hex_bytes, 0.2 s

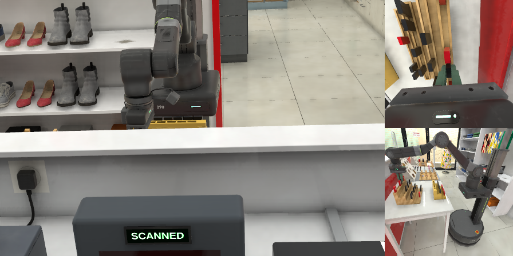R -152 601 1260, 0 100 0, -12 0 -99, 11. Base. Camera 751, -2 40 92, 100 5 0

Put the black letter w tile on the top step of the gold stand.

8027E87597EE803800EFA800800800
